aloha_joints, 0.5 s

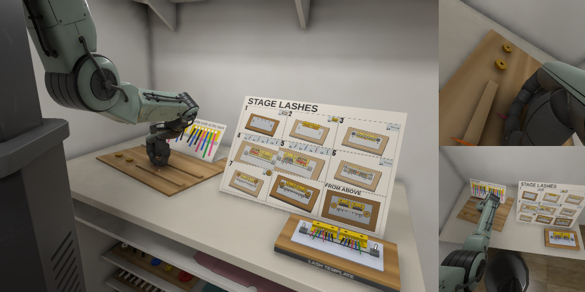R joints 30 10 70 39 -69 -79, 551 -126 8, 3 3 -100, 80 60 4, 0, tips 22 47 129, 25 64 131, 8 53 80, -13 50 71. Torso joints 826. Base. Camera -353 -259 384, 94 -8 -32, -8 -100 3
[0.532, 0.179, 1.221, 0.685, -1.199, -1.371, 0.00, 0.022, 0.047, 0.129, 0.025, 0.064, 0.131, 0.008, 0.053, 0.080, -0.013, 0.050, 0.071, 0.826, 0.000, 0.000, 0.000]

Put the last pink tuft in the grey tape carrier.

[0.530, 0.184, 1.211, 0.680, -1.196, -1.371, 0.00, 0.022, 0.048, 0.128, 0.025, 0.062, 0.130, 0.008, 0.053, 0.080, -0.013, 0.051, 0.071, 0.826, 0.000, 0.000, 0.000]
